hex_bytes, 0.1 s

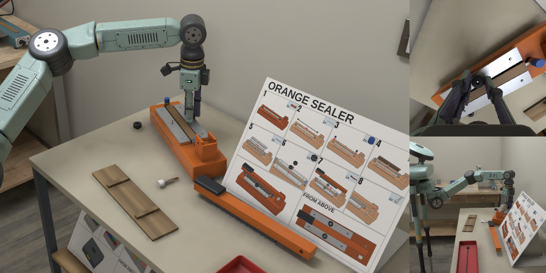R -14 702 1233, 0 100 0, -17 0 -99, 28. Base. Camera 1630, 2 53 85, 100 -3 0

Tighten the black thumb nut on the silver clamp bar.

8008008008008007F9DDB800800800
